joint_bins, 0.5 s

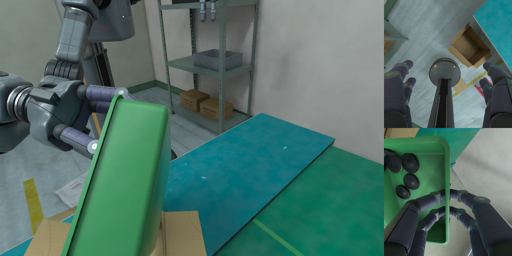R joints -9 36 70 66 -89 68 47, 449 -876 292, 96 -9 -25, 21 82 53, 0, tips 22 -9 175, 22 8 174, -22 7 174, -22 -10 176. L joints 104 25 -88 90 -78 97 -24, 535 -44 409, 0 0 -100, 0 -100 0, 151, tips 22 88 176, 22 -88 176, -22 -88 176, -22 88 176. Torso joints 687. Camera 563 -1158 467, -11 86 -50, 99 9 -6

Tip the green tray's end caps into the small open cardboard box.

154 114 148 96 171 152 75 0 128 128 128 128 128 128 128 128 128 128 128 128 128 128 128 128 128 128 128 255 128 128 128 128 128 128 128 128 128 128 128 128 127
